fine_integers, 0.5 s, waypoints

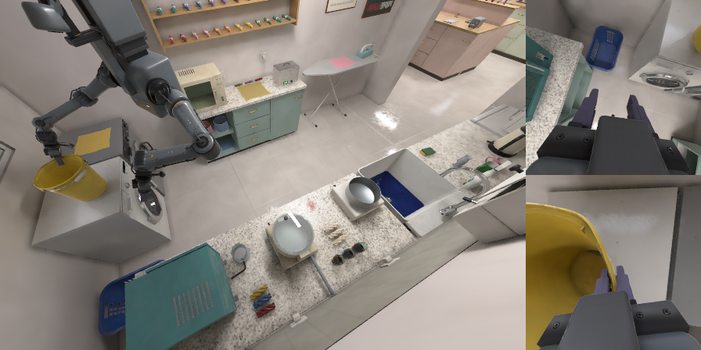R 615 -556 1108, 42 -5 -91, -28 -96 -7, 14. L 446 268 1217, 49 -20 -85, -40 -92 -1, 54. Base. Camera 432 1069 2045, -45 -33 -83, -56 83 -3
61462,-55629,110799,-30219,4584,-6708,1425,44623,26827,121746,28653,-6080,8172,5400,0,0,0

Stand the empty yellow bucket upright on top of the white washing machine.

61676,-57460,109095,-30048,5679,-6719,0,44624,26787,121773,28650,-6082,8163,5400,-13,13,1
